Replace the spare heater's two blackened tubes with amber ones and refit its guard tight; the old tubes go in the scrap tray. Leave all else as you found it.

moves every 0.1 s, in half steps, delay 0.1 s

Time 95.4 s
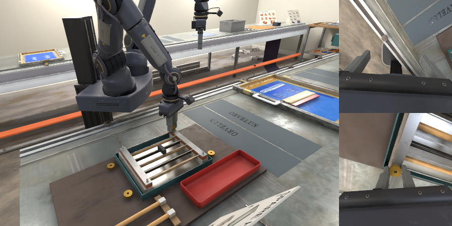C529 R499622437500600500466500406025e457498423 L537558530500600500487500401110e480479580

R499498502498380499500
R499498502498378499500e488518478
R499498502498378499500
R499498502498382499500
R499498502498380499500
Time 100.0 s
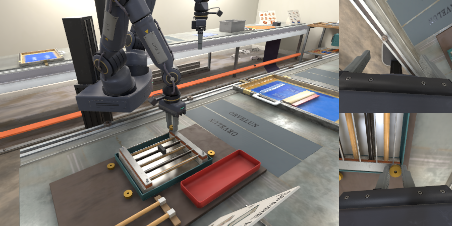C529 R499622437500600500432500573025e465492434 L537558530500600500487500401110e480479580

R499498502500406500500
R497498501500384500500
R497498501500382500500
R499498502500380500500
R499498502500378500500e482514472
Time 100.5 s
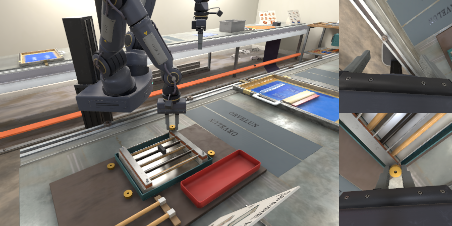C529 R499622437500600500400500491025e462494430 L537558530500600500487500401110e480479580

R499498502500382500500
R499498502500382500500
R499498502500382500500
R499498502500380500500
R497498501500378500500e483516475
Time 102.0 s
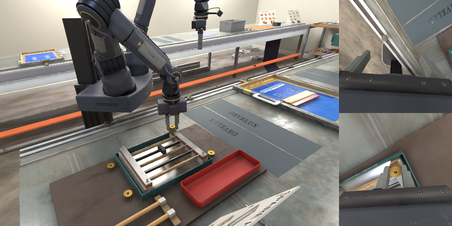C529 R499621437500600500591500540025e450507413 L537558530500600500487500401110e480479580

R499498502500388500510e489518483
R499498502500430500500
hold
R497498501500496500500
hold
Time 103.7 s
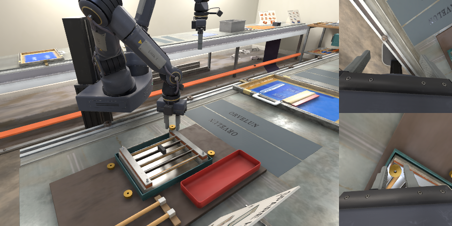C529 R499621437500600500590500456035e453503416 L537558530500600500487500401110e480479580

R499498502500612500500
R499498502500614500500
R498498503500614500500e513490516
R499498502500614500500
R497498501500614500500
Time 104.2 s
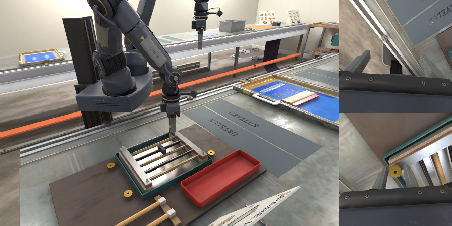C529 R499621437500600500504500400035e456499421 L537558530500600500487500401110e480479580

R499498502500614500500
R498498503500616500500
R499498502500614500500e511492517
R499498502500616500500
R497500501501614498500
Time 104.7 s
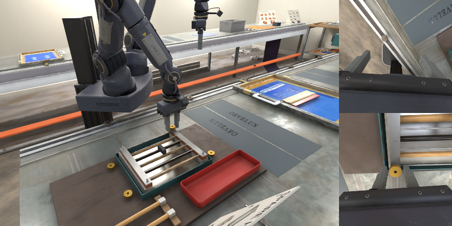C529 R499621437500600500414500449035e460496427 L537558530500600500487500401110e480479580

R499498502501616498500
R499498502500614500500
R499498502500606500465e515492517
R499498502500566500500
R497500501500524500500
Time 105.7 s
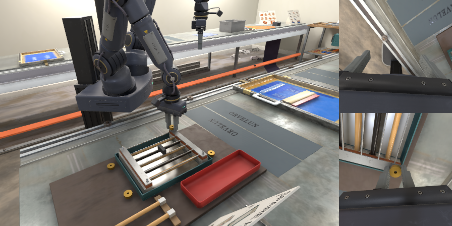C529 R499621437500600500418500557024e464493433 L537558530500600500487500401110e480479580

R499498502498406499500
R499498502500386500500
R499498502500380500500e481514474
R499498502498380499500
R499498502500380500500
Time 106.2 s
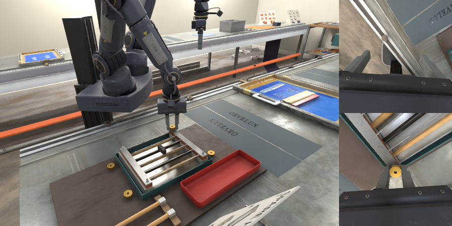C529 R499621437500600500402500482024e461495428 L537558530500600500487500401110e480479580

R499498502500380500500
R499498502498380499500e485514476
R497498501500382500500
R497498501500380500500
R497498501500382500500
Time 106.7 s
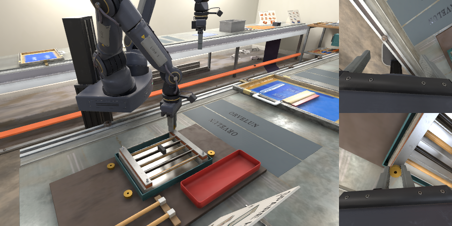C529 R499621437500600500474500403024e457498422 L537558530500600500487500401110e480479580

R497498501500380500500e485516479
R497498501498380499500
R497498501498380499500
R497498501500382500500e487518480
R497498501500380500500
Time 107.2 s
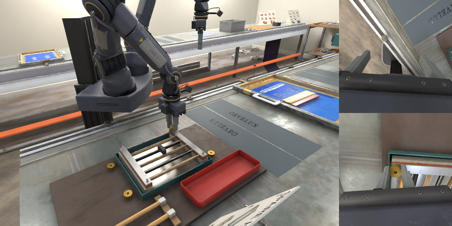C529 R499621437500600500582500442024e453503416 L537558530500600500487500401110e480479580

R497498501498378499500
R497498501498380499500e488518482
R497498501500378500500
R498498499500380500500
R499498502500380500500
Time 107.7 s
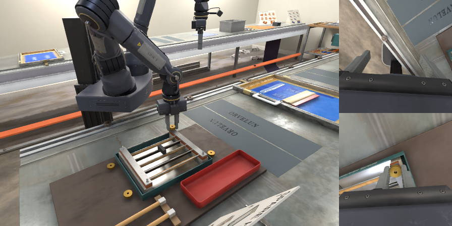C529 R499621437500600500592500539024e450507413 L537558530500600500487500401110e480479580

R499498502498388499500e488518485
R499494502498428499500
R499492502500476500500
R499492502
hold
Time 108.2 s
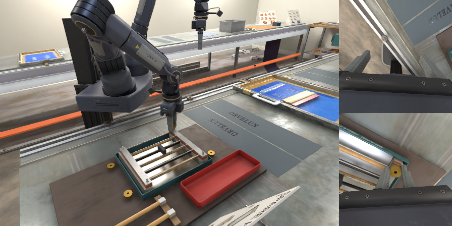C529 R499620437500600500540500592024e447509410 L537558530500600500487500401110e480479580

R499498502500500500500
hold
R499494502
R499476502
R501458503500508500500
R507450507500542500500
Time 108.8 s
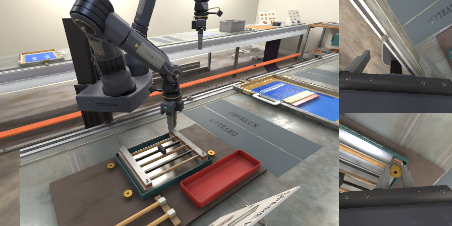C529 R499618437500600500540500592024e446508411 L537558530500600500487500401110e480479580

R514452511500578500500
R517468514500594500500
R520482513500598500500e518486516
R520492513500600500500e522494510
R520496513500600500500
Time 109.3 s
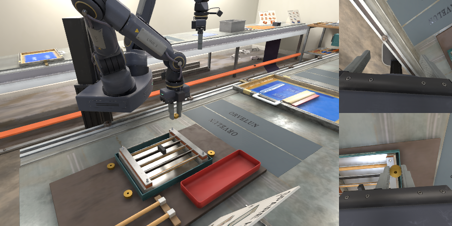C529 R503609439500600500588500547024e447500418 L537558530500600500487500401110e480479580

R520498513500602500500
R520500513500600500500
R520506513500598500500
R517514514498598499500e532504506
R516532513498588499500
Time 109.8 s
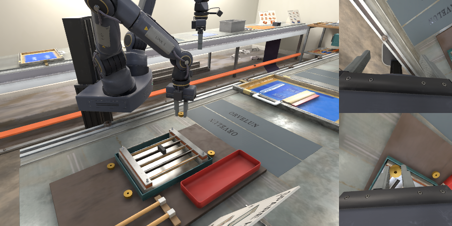C529 R509609442500600500590500456024e455498422 L537558530500600500487500401110e480479580

R515552510501574498500
R508568505501542498500
R501576503500516500500
R498566503
R499550502
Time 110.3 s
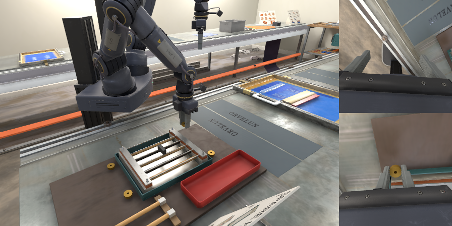C529 R512626444500600500555500417024e470508420 L537558530500600500487500401110e480479580

R497538501
R497526501500500500514
hold
R499502502
hold
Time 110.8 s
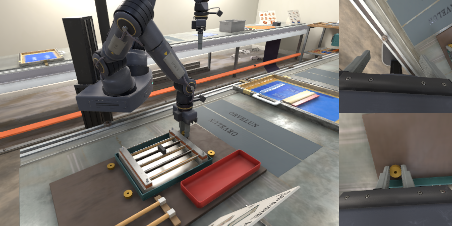C529 R512634444500600500555500417025e473512419 L537558530500600500487500401110e480479580

hold
hold
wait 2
R499476502
R499454502
R498432503e458460506
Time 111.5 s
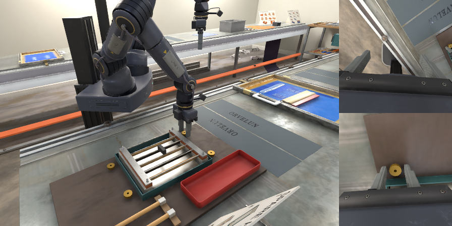C529 R513631444500600500556500417038e473511419 L537558530500600500487500401110e480479580

R496416499500502500500e447452511
R492412490500512500500e440448518
R485420479500526500500e441450521
R473446454500552500500e443460518
R460476429500576500497
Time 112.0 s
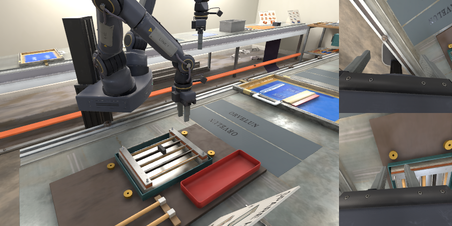C529 R510610441501600500543500410038e458498424 L537558530500600500487500401110e480479580

R451496413500592500500
R451500411500596500500
R451502411500596500500
R451502411500596500500
R452504419500588500500
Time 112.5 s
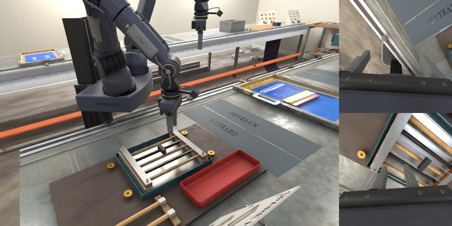C529 R498610417500600500459501409035e447492426 L537558530500600500487500401110e480479580

R461502432500574500497
R470500447499558502500e488504492
R479500467499538502500
R488500485498518499500
R495498497498506499500
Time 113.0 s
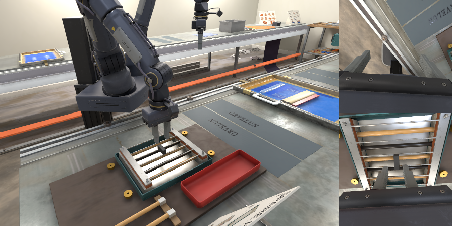C529 R490611402500600500417500444032e444492425 L537558530500600500487500401110e480479580

hold
hold
R499516502500498500500
R498534503
R498538503
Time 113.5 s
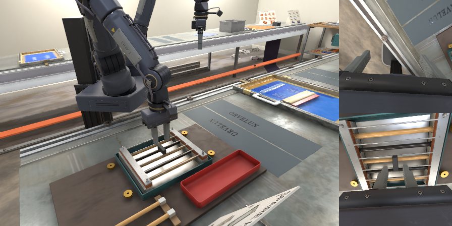C529 R489613402500600500417500444032e444493425 L537558530500600500487500401110e480479580

R499532502
R498528503
R498524503
R498514503
hold
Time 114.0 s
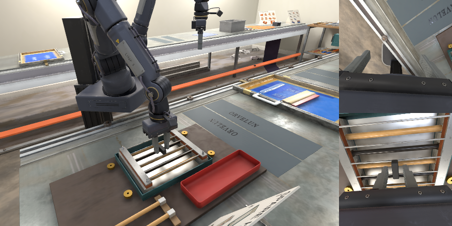C529 R489622402500600500417500444032e448498420 L537558530500600500487500401110e480479580

hold
R499498502500500500468
hold
hold
hold
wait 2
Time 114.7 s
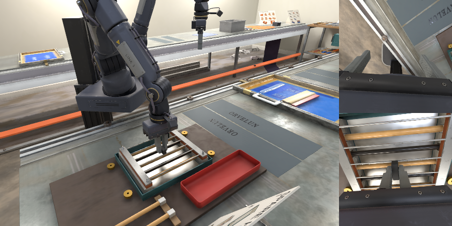C529 R489622402500600500417500444014e449498420 L537558530500600500487500401110e480479580

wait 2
R499484502
R499472502
R499464502
R498460503
R496462502
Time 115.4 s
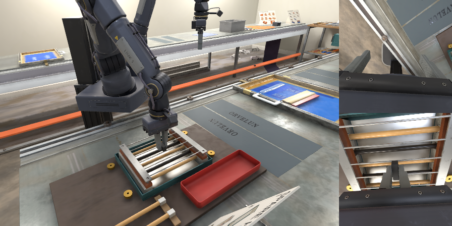C529 R490616402500600500417500444014e446495423 L537558530500600500487500401110e480479580

R497468501
R499482502
hold
R499496502
hold
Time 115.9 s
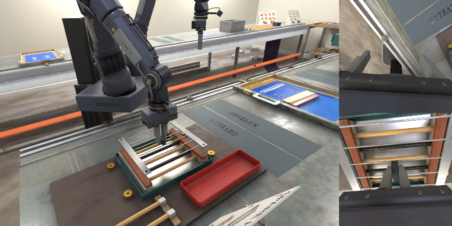C529 R489612402500600500417500444014e444493425 L537558530500600500487500401110e480479580

R496496499500502500500
R478496490500514500500
R456496476500530500500
R429494459500546500500
R412494448500558500500
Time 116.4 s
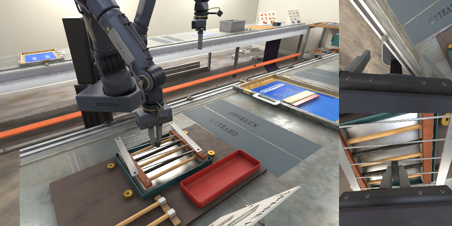C529 R483611398500600501409500458014e443492426 L537558530500600500487500401110e480479580

R402494441500566500500
R398494441499570502500
R398494441499568502500
R399492439497568501500e472506491
R401494443499566502500
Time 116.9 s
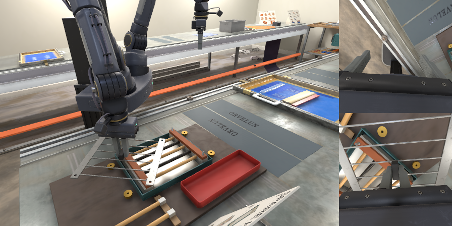C529 R457610382500600500402500519014e436491427 L537558530500600500487500401110e480479580

R398494443500566500500
R399494442498566499500
R406496443498564499500
R419518452500556500500
R432542461499546502500
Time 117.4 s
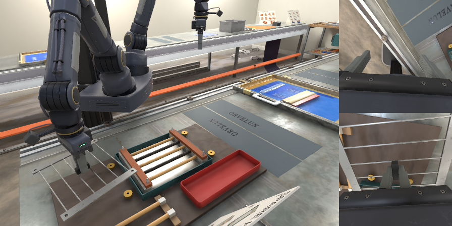C529 R431610366500600500432500573014e430494422 L537558530500600500487500401110e480479580

R463566480499524502500
R484576495
R498566503
R501552503
R502536501
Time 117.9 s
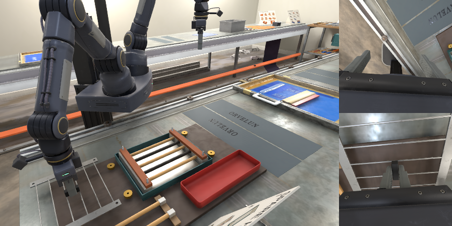C529 R424628362500600500444500583014e428507411 L537558530500600500487500401110e480479580

R499524502500500500519
R499512502
hold
hold
hold
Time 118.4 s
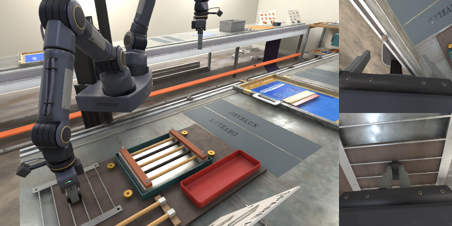C529 R424633362500600500444500583023e428511408 L537558530500600500487500401110e480479580

hold
hold
hold
R498478503
R498454503
R499430502e494458532
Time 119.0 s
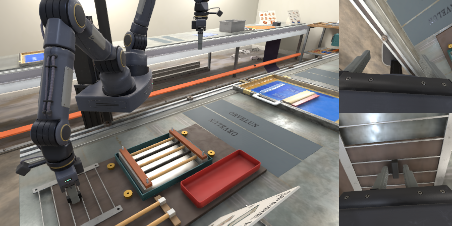C529 R424628362500600500444500583033e428508410 L537558530500600500487500401110e480479580

R501418503
R511414509500488500500
R529420519500470500500
R552446534500444500500
R570474546501422498503
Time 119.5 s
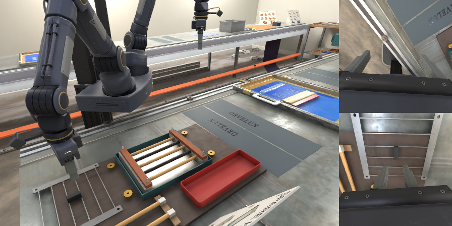C529 R428610364500600499432500573033e428497419 L537558530500600500487500401110e480479580

R585488553501408498500
R588492552500406500504
R592494557500402500500
R588494555500406500500
R580494550500414500500
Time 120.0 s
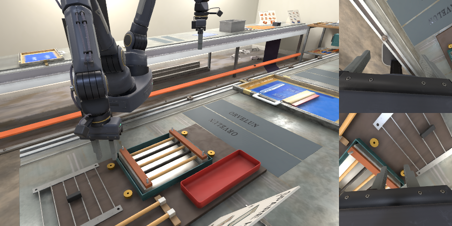C529 R452607378500600500400500496037e432490427 L537558530500600500487500401110e480479580

R567496544500426500500e503498502
R549498534500444500500
R531498522500464500500
R517496511501482498500
R504498505
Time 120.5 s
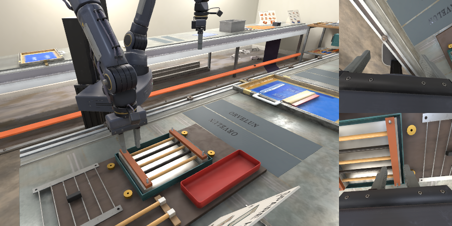C529 R467607387500600500417500444037e434489428 L537558530500600500487500401110e480479580

R499498502500500500500
hold
hold
R496518502
R496542502
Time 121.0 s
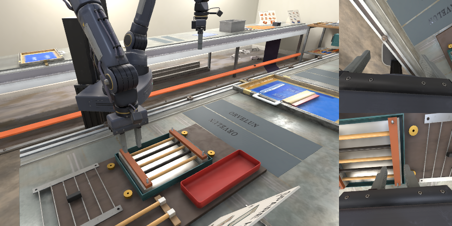C529 R467607387500600500417500444037e434490428 L537558530500600500487500401110e480479580

R498556503
R498560503500502500500
R498552503
R498540503
R498530503
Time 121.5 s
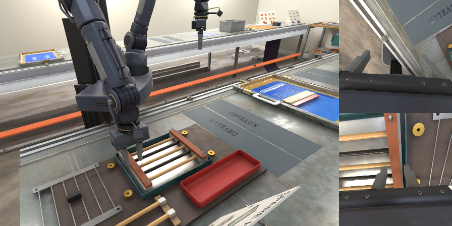C529 R467622387500600500417500445037e437497419 L537558530500600500487500401110e480479580

R498524503
R499514502
hold
hold
R499496502500500500464
hold
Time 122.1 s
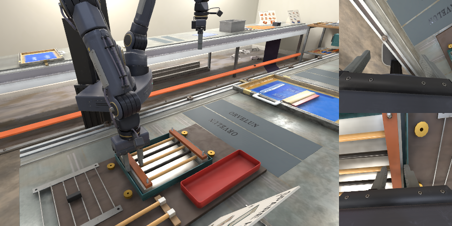C529 R466626387500600500416500445037e438500416 L537558530500600500487500401110e480479580

hold
hold
hold
hold
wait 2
R496484502
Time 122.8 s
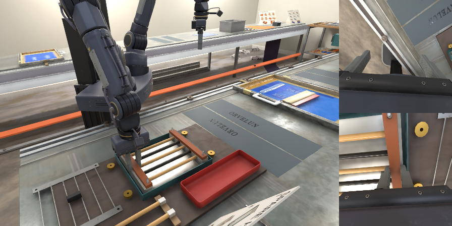C529 R467626387500600500416500445021e438500416 L537558530500600500487500401110e480479580

R497468501
R499456502
R501450503
R498452503
R498462503
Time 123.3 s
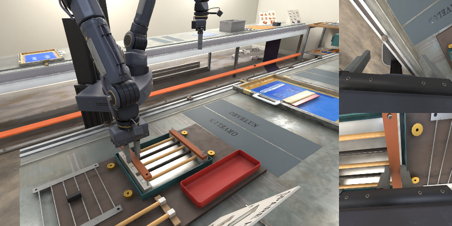C529 R467617387500600500417500445021e436495421 L537558530500600500487500401110e480479580

R499478502
hold
hold
hold
R518496516
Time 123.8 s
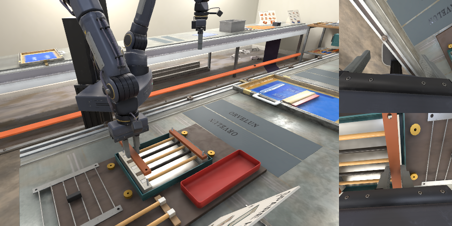C529 R467613387500600500416500445021e435493424 L537558530500600500487500401110e480479580

R540496533
R567494551e522500503
R585494564
R590494571
R593494573
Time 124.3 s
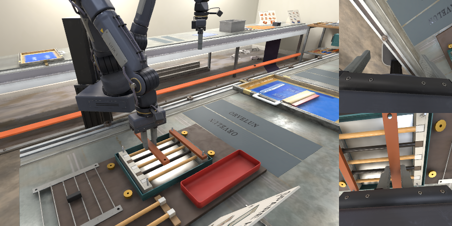C529 R483612399500600500416500445021e440492425 L537558530500600500487500401110e480479580

R593494573
R595494574
R596494572
R593494570
R595494571e561522502
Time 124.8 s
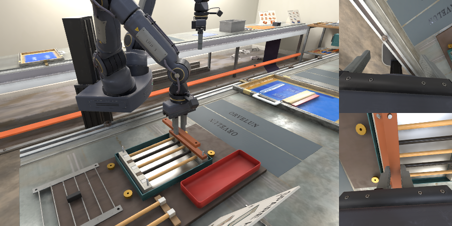C529 R509611418499600500416500445021e454494426 L537558530500600500487500401110e480479580

R592498572
R581516562
R564536551
R537562531
R515578514
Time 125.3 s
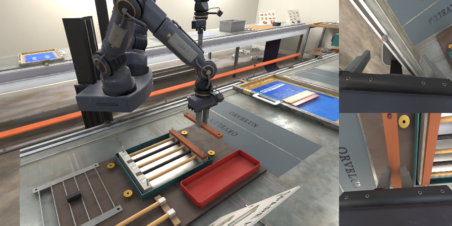C529 R530617434499600500416500445021e473502427 L537558530500600500487500401110e480479580

R501572503501500498500
R497554501
R497536501
R499524502500500500517
R499512502
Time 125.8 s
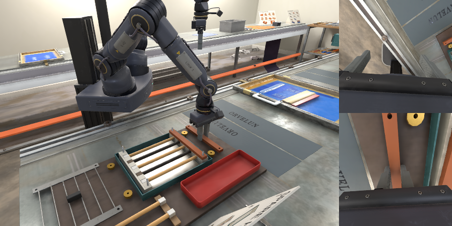C529 R531633434500600501416500445021e483513426 L537558530500600500487500401110e480479580

R497504501
hold
hold
hold
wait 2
R499478502
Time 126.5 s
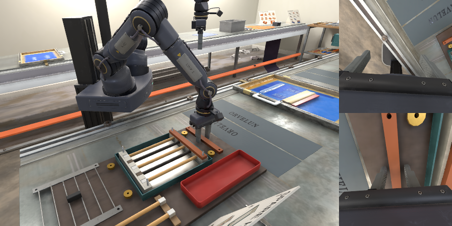C529 R531634434500600501416500445038e483513426 L537558530500600500487500401110e480479580

R499454502e477476499
R499430502e466464502
R496416499e460456507
R492412495e453454510
R481416485e448456507
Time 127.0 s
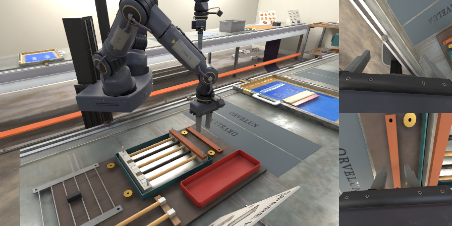C529 R531619434500600501416500445038e476506427 L537558530500600500487500401110e480479580

R458438466
R438464448
R434484443
R442492450
R455494463
